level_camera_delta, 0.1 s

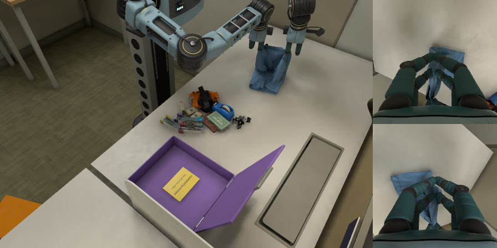R 299 649 981, 19 90 39, 30 -43 85, 0, tips 19 -4 131, 19 6 133, -19 9 132, -19 -7 132. L 433 640 921, 20 96 19, -35 25 -90, 0, tips 19 3 131, 19 -7 132, -19 -9 132, -19 7 130. Base. Camera 1563, 0 77 64, 100 0 0

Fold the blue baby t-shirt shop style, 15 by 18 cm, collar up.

R517500532500496499500t500519489i500468479m500468480r500530481 L519500537500496500500t500481488i500530480m500531480r500473484 B500487485
